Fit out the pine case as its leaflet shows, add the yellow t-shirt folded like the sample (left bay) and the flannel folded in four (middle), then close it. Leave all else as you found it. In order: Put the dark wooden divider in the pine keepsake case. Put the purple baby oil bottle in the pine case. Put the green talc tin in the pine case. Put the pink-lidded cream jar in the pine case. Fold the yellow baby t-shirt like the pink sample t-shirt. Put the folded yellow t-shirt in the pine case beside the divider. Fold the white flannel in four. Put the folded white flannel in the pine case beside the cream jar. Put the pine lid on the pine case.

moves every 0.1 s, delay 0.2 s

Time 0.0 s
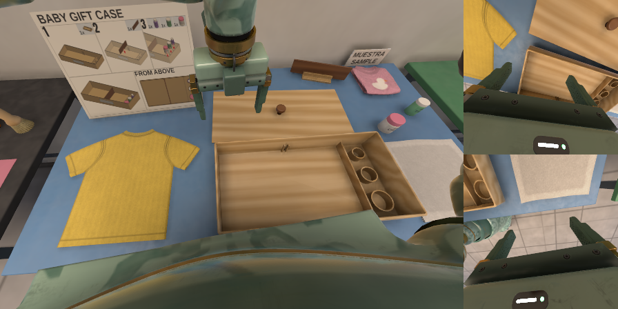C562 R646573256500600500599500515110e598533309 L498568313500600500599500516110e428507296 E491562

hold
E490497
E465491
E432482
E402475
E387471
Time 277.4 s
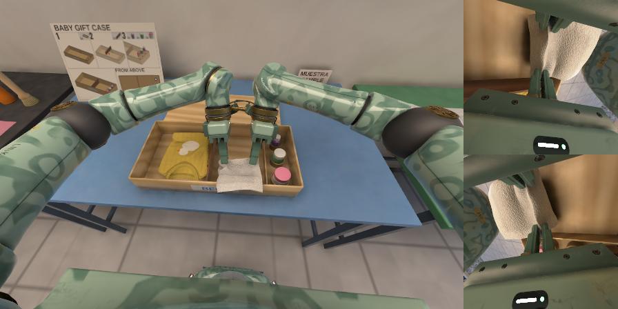C554 R516602320484587454506548588007e579551299 L493603319509588453494453412005e426555309 E504554

R501509514502500499500 L501510514502500500500
R500508515503500499500 L501507516502500500500
R501506516 L501505517502500500500
R501504516502500500500 L501504515502500500500
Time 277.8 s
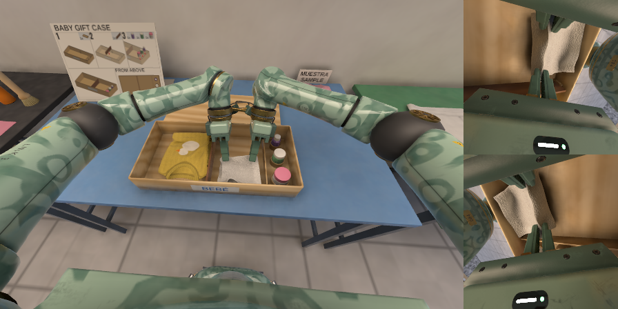C554 R516607326485588455506546589007e575554299 L494608325509588454493455411005e430556309 E504554

R501503514502500500500 L501503513502500500500
R500502510502500500500 L501502510
R500502507 L500501507501500500500
L500500503
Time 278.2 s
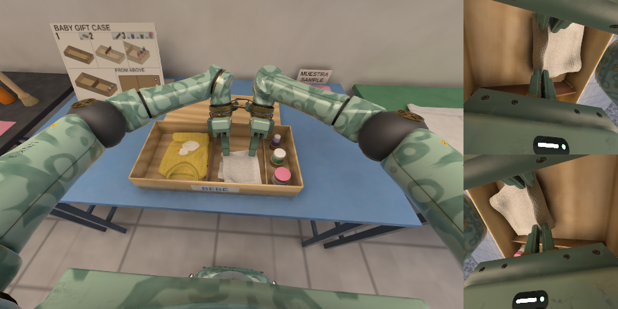C554 R516609333485589458506544590007e570554300 L494610332509589456493457410005e434555310 E504554

hold
hold
hold
R500500500 L500501500
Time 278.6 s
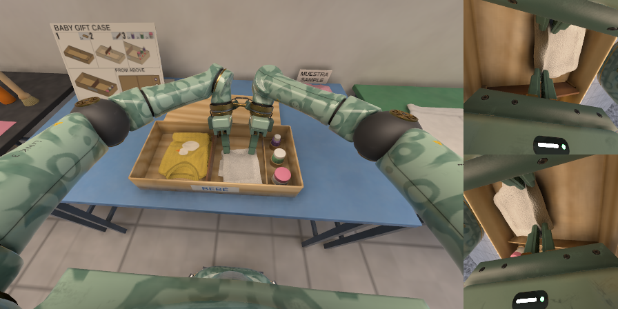C554 R516610335485590459506543590007e568554300 L494610334509590457493457410005e436554310 E504554

R500501501 L500502501
R500503502 L500503502
R499504503499500500500 L499504503
R499505504 L499505504499500500500
R499505504 L499505505
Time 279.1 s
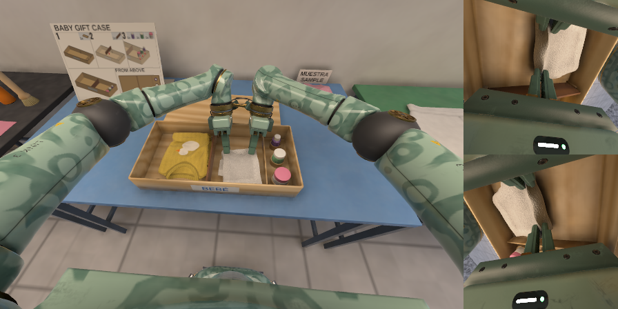C554 R517611335485590459507543590007e567555300 L494611335509590457493457410005e436554310 E504554

R499503506500500500500 L499504506
R498502508 L498503507
R498501508 L498501507
R499502507 L499501507
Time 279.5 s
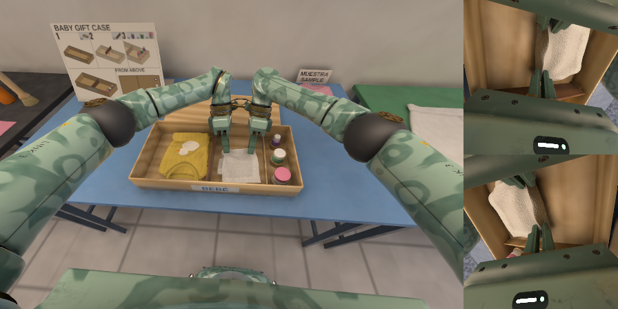C554 R516613338485589457506544590007e563555301 L494613337509589456493456410004e439555310 E504554

R499502507 L499501507
R500501506 L499500507
R500501504 L499500505
R500501503 L500500503
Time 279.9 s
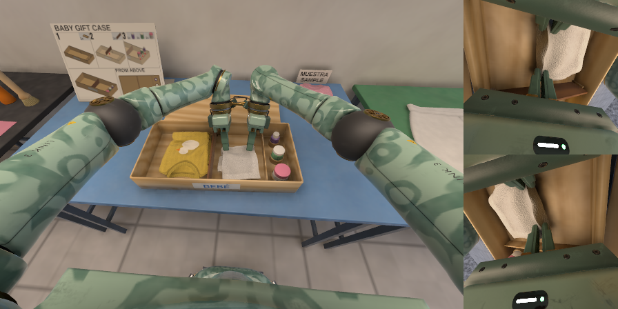C554 R515613341485589458506544590007e557554301 L493614340509589456493456410004e442554310 E504554

hold
L500500501
hold
hold
